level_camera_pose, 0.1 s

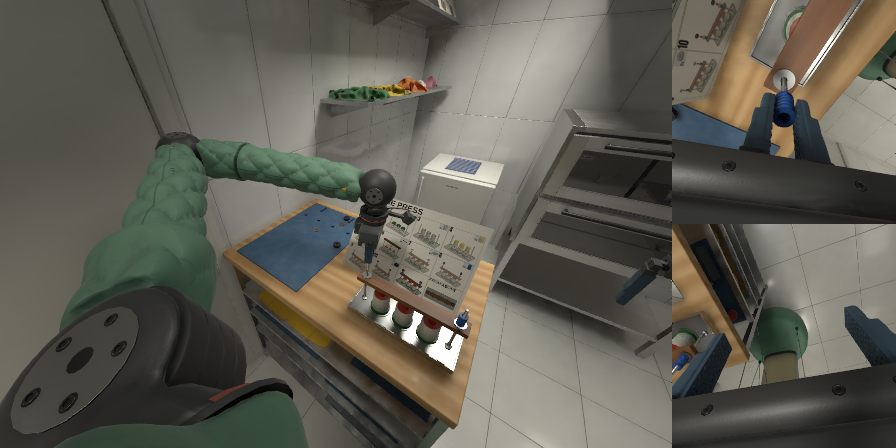R 566 342 219, 0 100 0, 74 0 -67, 110. L 93 434 472, 0 100 0, -34 0 -94, 19. Base. Head 42 34. Camera 1542, 0 57 82, 100 0 0
R641586305500600500574500433110 L523608368500600500466500406019 B500500500 E500500

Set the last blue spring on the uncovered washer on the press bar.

L523610368500600500466500406015
